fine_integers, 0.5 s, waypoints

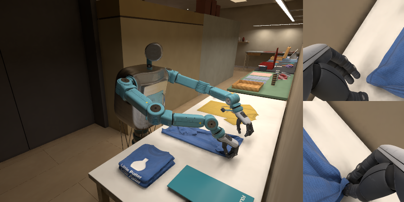R 723 -97 822, 1 8 -100, 96 27 3, 0, tips 14 40 125, 22 51 126, 6 45 124. L 731 155 843, 5 4 -100, -93 36 -4, 28, tips 15 -25 125, 21 -68 126, 4 -69 125. Base. Camera 899 -950 1413, -60 73 -34, 77 63 -1
72309,-9680,82205,-18662,-24725,-1134,0,1399,4004,12476,2234,5056,12578,588,4515,12363,73109,15538,84260,-17451,25309,22,2806,1536,-2536,12472,2122,-6832,12563,405,-6853,12526,0,0,0

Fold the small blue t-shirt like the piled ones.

72375,-9753,82218,-18039,-24553,-1701,0,1950,7416,10756,1818,2662,11299,486,3740,11896,72550,15606,86116,-12640,26845,781,2796,1548,-2547,12473,2132,-6893,12547,457,-6864,12549,4,1,0
